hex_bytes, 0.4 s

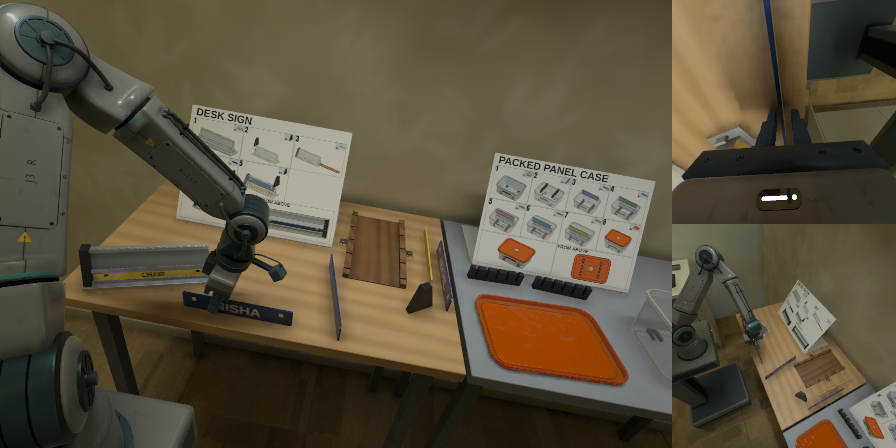R -159 617 561, -28 96 0, -12 -3 -99, 20. Camera 1496, 8 57 82, 99 -14 0

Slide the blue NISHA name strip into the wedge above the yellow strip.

8067FE805800800800FFF
